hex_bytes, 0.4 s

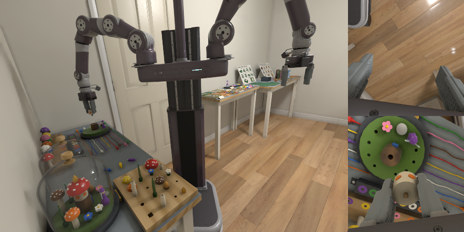R -554 249 958, 0 100 -1, 96 0 -28, 35. L 581 141 772, 0 100 0, 100 0 -8, 94. Base. Camera 1199, -3 32 95, 100 8 0

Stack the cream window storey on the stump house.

9006B69FD800800800B1F8047FF7FF800800800000800800800
